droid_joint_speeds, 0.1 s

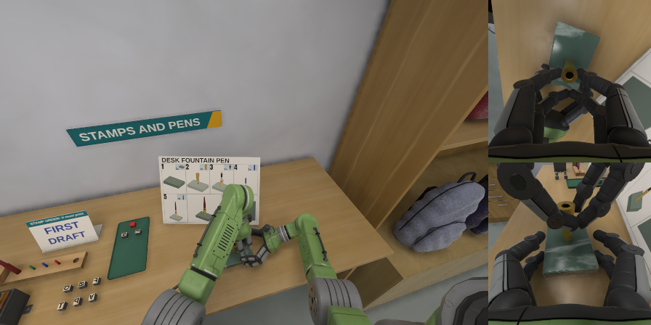R joints 14 3 38 30 105 -119 17, 488 -66 31, -3 93 -37, 100 3 0, 73, tips 18 -45 147, 18 44 147, -18 46 146, -18 -48 146. L joints -31 4 52 47 132 131 6, 490 -50 83, 0 1 -100, 92 38 0, 18, tips 19 16 147, 18 -18 147, -18 -6 143, -18 6 143. Torso joints 791. Base. Camera 116 -13 796, 75 -11 -66, -15 -99 0

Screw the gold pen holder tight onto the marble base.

[0.00, 0.00, 0.00, 0.00, 0.00, 0.00, 0.00, 0.42, 0.000, 0.000, 0.000, 0.000, 0.000, 0.000, 0.000, 0.000, 0.000, 0.000, 0.000, 0.000, -0.04, -0.23, 0.35, -0.19, 0.08, -0.12, -2.04, 0.97, 0.000, 0.000, 0.000, 0.000, 0.000, 0.000, 0.000, 0.000, 0.000, 0.000, 0.000, 0.000, 0.000, 0.000, 0.000, 0.00]
